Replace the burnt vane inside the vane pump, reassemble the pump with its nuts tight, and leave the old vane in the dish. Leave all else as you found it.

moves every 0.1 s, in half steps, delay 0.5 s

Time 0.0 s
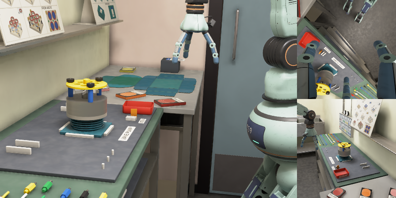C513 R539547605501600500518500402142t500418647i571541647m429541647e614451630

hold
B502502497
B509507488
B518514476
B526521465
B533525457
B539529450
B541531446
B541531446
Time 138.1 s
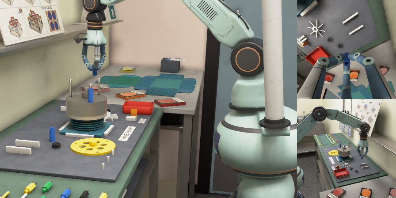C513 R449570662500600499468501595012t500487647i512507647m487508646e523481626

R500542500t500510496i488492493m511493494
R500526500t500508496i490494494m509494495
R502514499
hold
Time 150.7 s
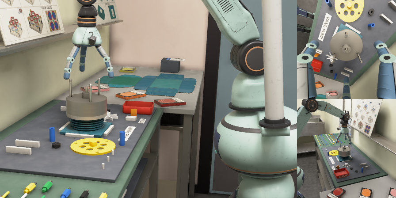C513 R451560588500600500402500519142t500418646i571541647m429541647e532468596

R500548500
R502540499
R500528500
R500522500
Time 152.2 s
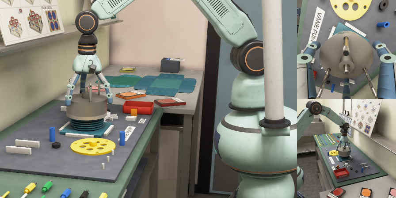C513 R451581588500600500402500519135t500425647i566538647m434538647e525473596

Rt500529503i462478501m538478501
Rt500541500i447470494m553470495
hold
R500498500
R500486500m552470494
R500470500
R500450500
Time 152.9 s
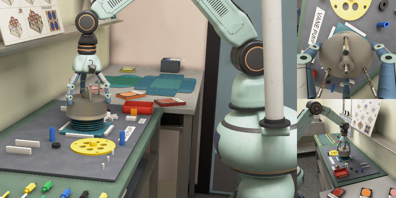C513 R451581588500600500402500519129t500428647i562536647m437536647e525473596

R500434500
R500414500
R500404500
R500404500
R499410498
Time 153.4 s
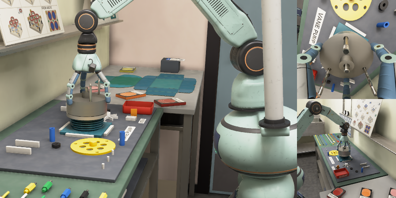C513 R451578588501600500402501519128t500429648i562536647m437536647e527472596

R497428484
R493450465
R487470435
R482486411
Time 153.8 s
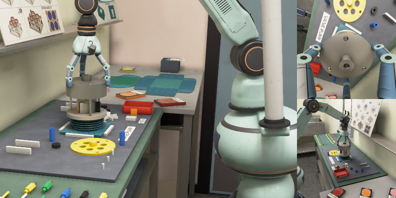C513 R451561588500600500402500519128t500429648i562536647m437536647e533467596

R478494400
R478494394
R478494394
R479496397498500501500
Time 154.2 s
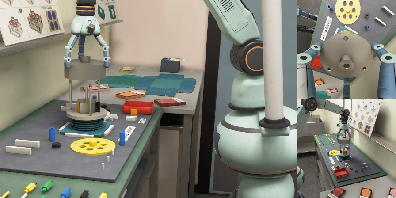C513 R450549585500600500402500519128t500429648i562536647m437536647e534466595

R478500400
R480504406
R482512413
R485522423
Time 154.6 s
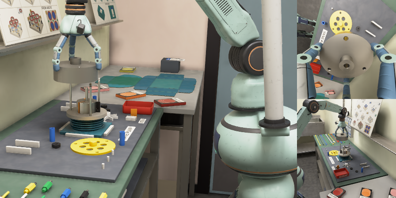C513 R445549561501600501402500519128t500429648i562536647m438536647e526474584

R487534433
R488542443
R490552455
R493562465
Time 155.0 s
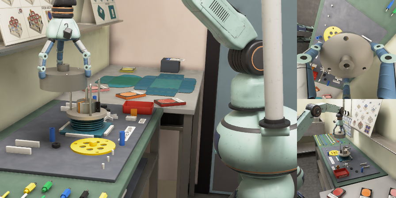C513 R440551542501600500402501519128t500429648i562536647m438536647e520482575

R496570476
R499576485
R500584494
R502586499
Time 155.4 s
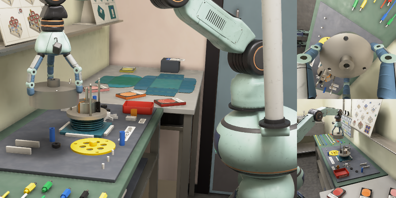C513 R437561525501600500402501519128t500429648i562536647m438536647e513497564

R503572501
R501552502
R501532502
R503516501
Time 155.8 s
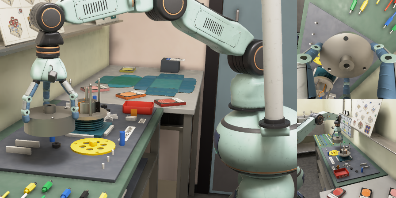C513 R436577520501600500402501519128t500429648i562536647m438536647e511502561

hold
R503498501
hold
hold
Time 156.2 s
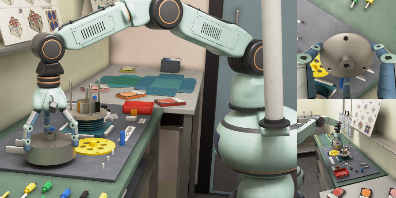C513 R436596520501600500402501519128t500429648i562536647m437536647e508509560

R500492500
hold
Rt500538500i448471494m552469494
hold
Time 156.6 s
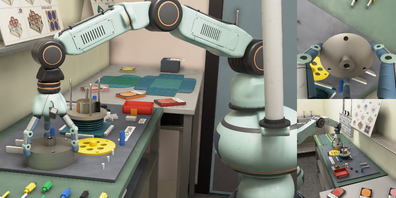C513 R436597520501600500402500519128t500429648i562536647m438537647e508509560

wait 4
R503502501t500527502i462479500m538478500
R503506501t500508501i489494502m511494502
Rt500499500i501501500m499501500
Rt500497500i503501500m497501500
Rt500494500i504502500m495502500
R500502500t500491499i506503500m493503500
R500488500i505503500m495503500
R500470500
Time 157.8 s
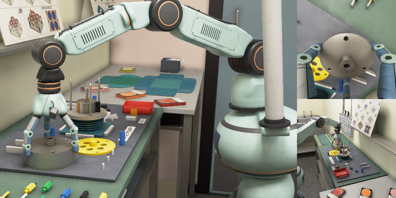C513 R436597520500600500402500519129t500428648i562536647m437537647e508509560

R500446500501494502500t500499500
R500426500501486504500
R501414504501480504500
R502412508502474506500t500501500
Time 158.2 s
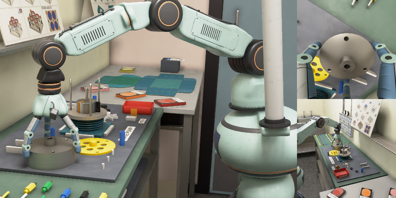C513 R436598520500600500402500519141t500422647i568539647m431540646e508509560

R507418515502470506500
R510426524502470506500
R513438534504472507500
R516446541504472507500
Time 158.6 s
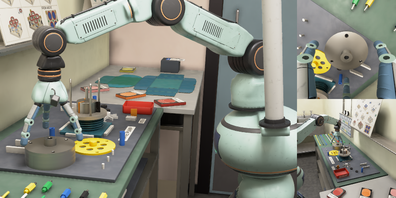C513 R436584520498600500401498512142t500417646i571541647m429541646e511502562

R521456550504472505500
R524460560504470505500
R527468569506470506500
R529476577506472506500
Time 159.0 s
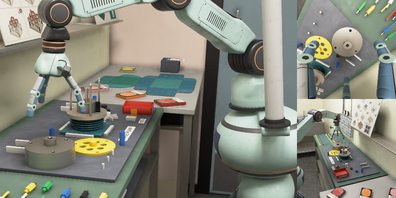C513 R437569523494600501400494493142t500418646i571541647m429541646e516493565

R532486586506472504500
R536492591506472504500
R538496597508472506500
R538500597508472506500
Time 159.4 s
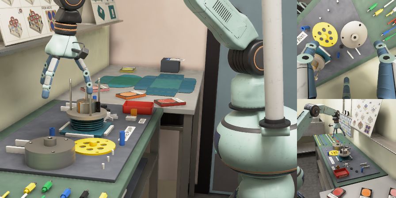C513 R441559534489599501405490471142t500418646i571541647m429541646e524479572

R535504596508472504500
R535504596508472506500
R533502588510472505500
R530502574510474505500
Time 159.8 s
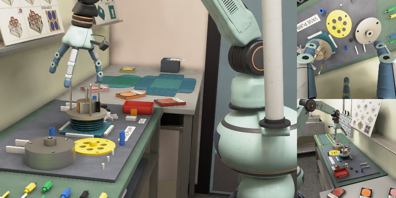C513 R448555553484599502414487450142t500418646i571541647m429541646e535467583

R521502552508478504500
R513500534505484503500
R506500517
R501500504502498499500
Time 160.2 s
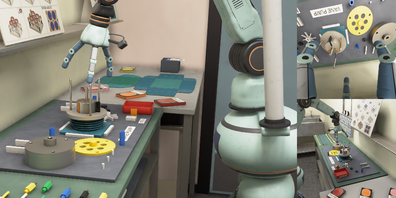C513 R457556576478597503430486430142t500418646i571541647m429541646e549458594

hold
hold
Rt500499499i503501498m500500499
Rt500505501i494496502
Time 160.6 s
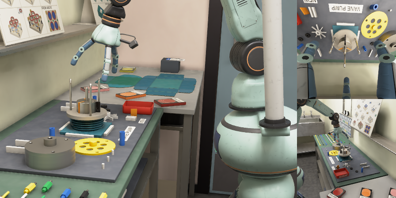C513 R461556586474597504441487420142t500418646i571541647m429541646e553456597

Rt500513505i491495504
Rt500513504m502499500
Rt500514504i490495503m503498501
Rt500514503i490494503
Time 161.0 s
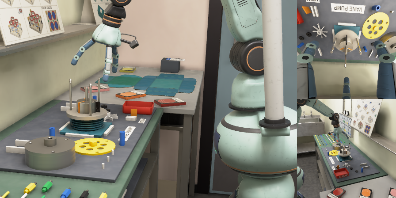C513 R461556587475597504442488420142t500418646i571541647m429541646e553456597

Rt500514503i490494503m503498501
Rt500514502i490494502
Rt500514501i490494501m502499500
Rt500514501i490494501
Rt500514500i490494501
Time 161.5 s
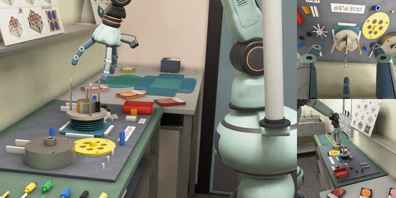C513 R461556587475597504442488420128t500434651i561535651m431540646e553456597

Rt500514499i490494500
R500502500t500512499i490494500
R500514500t500509498i490494499
R500530500t500507498i490495499
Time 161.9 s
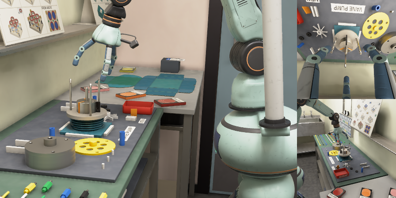C513 R461556587475597504441488420108t500449653i550529653m433539647e553456597

R501550502t500506498i490495499
R501564502t500506497i491495498
R500570500t500505497i492495498
R500568500t500505497
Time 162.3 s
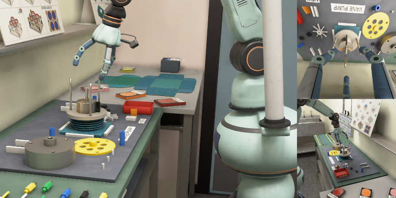C513 R461556587475597504441488420087t500466653i539522654m434538647e553456597

R502558499t500504497i496497498
R500546500t500503498i497498498
R500536500i497498498
R500526500i497498498
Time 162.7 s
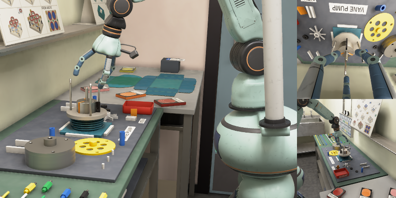C513 R461568587475597504441488420072t500476650i526515652m434538647e546459596

R500514500i497498498
Ri497498498
hold
hold
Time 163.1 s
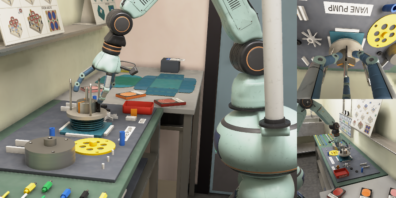C513 R461579587475597504441488420064t500480647i521512650m434538647e541462595

Rt500505501i496498500
hold
Rt500505501i496498500
Rt500506500i496498500
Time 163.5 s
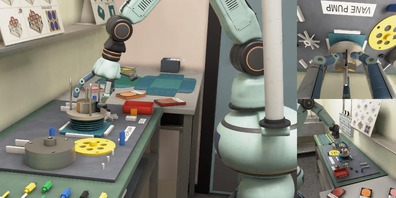C513 R461583587475597504441488420061t500481646i517510647m434538647e539463595

Rt500507499i495497500
Ri495497499
Ri494497498
Rt500503499i493496497
Rt500504499
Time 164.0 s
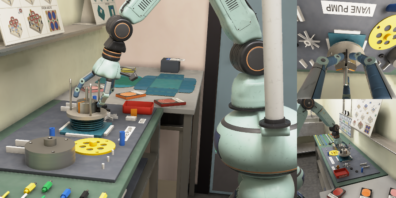C513 R461583587475597504441488420055t500486648i513508647m434538647e539463595

Rt500505498i493495497
Rt500506497i493494496
Ri493492495
R500498500i494491495
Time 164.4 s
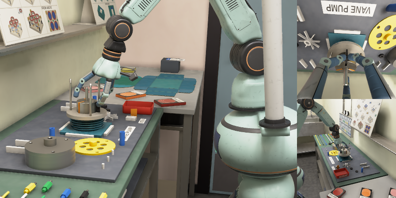C513 R461583587475597504441488420049t500491647i509506647m434538647e539463595

R500486500
R500472500
R500462500
R500456500
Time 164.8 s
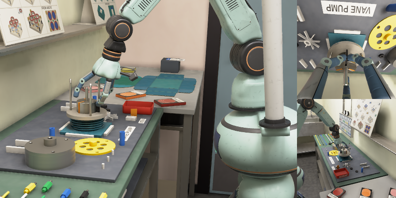C513 R461583587475597504441488420047t500492647i508506647m434538647e539463595

R500442500
R500430500
R500418500
R501416502
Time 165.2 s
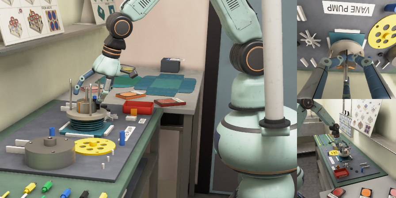C513 R461580587475597504441488420047t500492647i508505647m434538647e541462595

R505430509
R512450523500498500500
R525474551500496500500
R537490574500496500500
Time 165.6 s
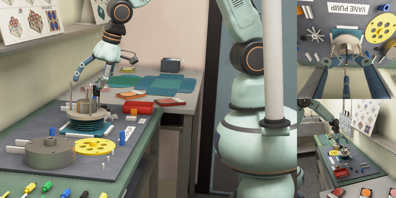C513 R461565587474597504441488420047t500492647i508505647m434538647e550457597

R546498590502496499500
R550500595502494499500
R551502597502494499500
R551502599502494499500
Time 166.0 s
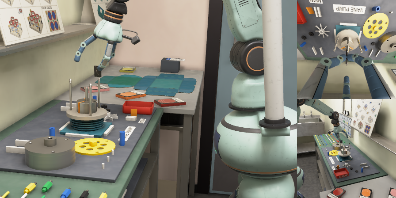C513 R462552589474597504442488419047t500492647i508505647m434538647e556455598

R551506597501494497500
R547512592501496497500
R544522584502496499500
R539528576502494499500
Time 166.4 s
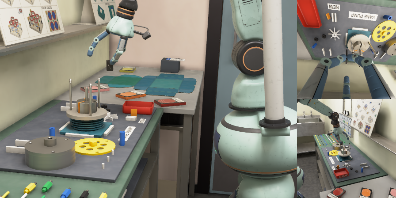C513 R472551607474597503445488417047t500492647i508505647m434538647e566452601

R537538568502494499500
R529546558502494499500
R526554546502494499500
R521562539502494499500
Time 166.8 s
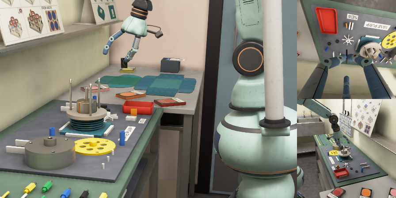C513 R483552628474597501449488415047t500492647i508505647m434538647e571451602

R516572530502496499500
R511576522502496499500
R506580511502496499500
R504578505502496499500
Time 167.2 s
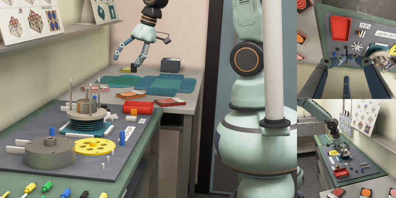C513 R491562644474597500454487412047t500492647i508505647m434538647e567452606

R503562501
R500538500500500500500
R499518498
hold
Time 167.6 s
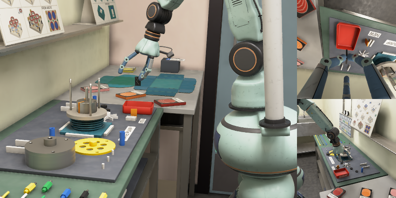C513 R494575650474597499457488411047t500492647i508505647m434538647e560455612

hold
hold
R500512500
R500524500
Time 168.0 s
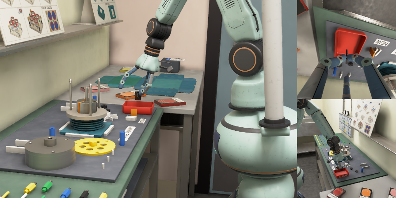C513 R494589650474597499458488410047t500492647i508505647m434538647e551459618

R500532500
R502534499
R502528499
R500518500
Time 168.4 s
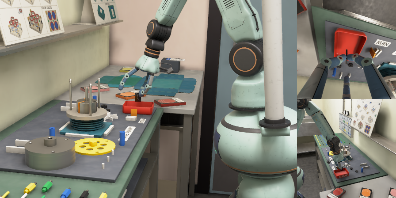C513 R494590650474597499458488410047t500492647i508505647m434538647e551459618

R500510500
hold
hold
Rt500495499i504502500
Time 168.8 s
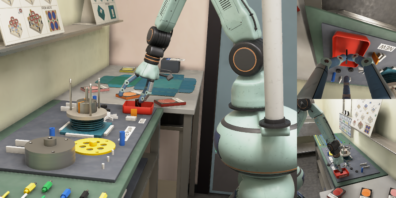C513 R494597650474597499458488410047t500492647i508505647m434538647e546463622

hold
Rt500495499
Rt500495499i504503500
Rt500493501i504502500
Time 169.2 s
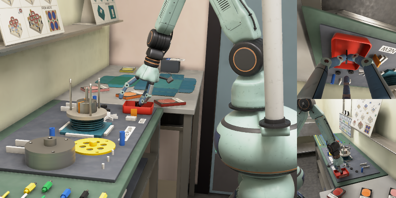C513 R494598650474597499458488410047t500492647i508505647m434538647e545463622

Ri504502500
Rt500497501
Ri502501500
hold
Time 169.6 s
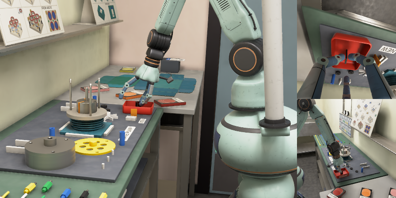C513 R494598650474597499458488410053t500487646i512507647m434538647e545463622

hold
R500486500
R499472498
R499464490
R496464474
R489474447
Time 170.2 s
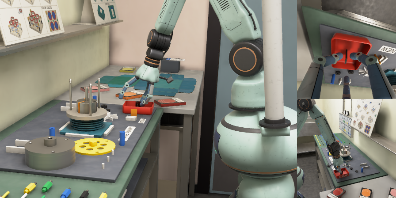C513 R494598650474597499458488410060t500481647i516509647m434538647e545463622

R486490425
R489500420
R489500426
R490500444
